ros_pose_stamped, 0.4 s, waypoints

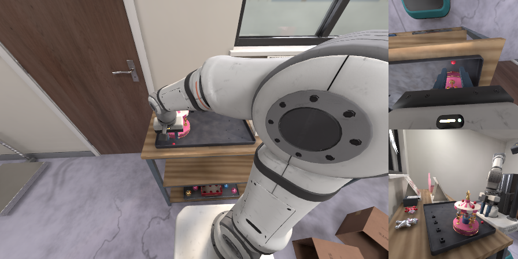R 403 234 73, 19 0 -98, -3 100 -1, 31. Base. Camera 5 148 518, 71 -3 -71, -4 -100 0
pose: {position: {x: 0.4033, y: 0.2337, z: 0.0732}, orientation: {x: -0.013, y: 0.995, z: -0.002, w: 0.094}}
gripper: {position: 0.0305}
base: {forward: 0.0000, left: 0.0000, turn_left: 0.000}

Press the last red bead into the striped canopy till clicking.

pose: {position: {x: 0.4013, y: 0.2338, z: 0.0671}, orientation: {x: -0.011, y: 0.995, z: 0.000, w: 0.095}}
gripper: {position: 0.0295}
